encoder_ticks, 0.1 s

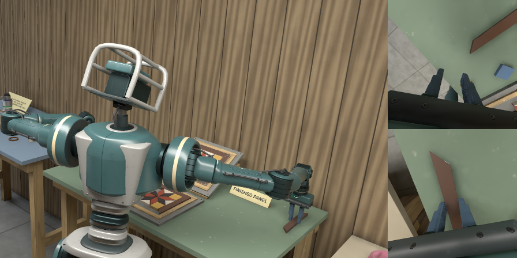R joints 61 71 -70 64 -95 79 11, 446 -579 22, 0 0 -100, 33 94 0, 26. L joints 80 76 -85 118 -94 87 -118, 378 340 97, 0 0 -100, 35 -94 0, 36. Torso joints 423. Base. Camera -1246 -629 923, 91 27 -32, 31 -95 8
2742,2856,1256,2775,963,2952,2174,26,2959,2916,1078,3392,975,3034,707,36,423,0,0,2048

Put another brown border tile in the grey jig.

2760,2877,1265,2823,960,2984,2176,23,2959,2917,1078,3392,975,3034,706,36,423,0,0,2048
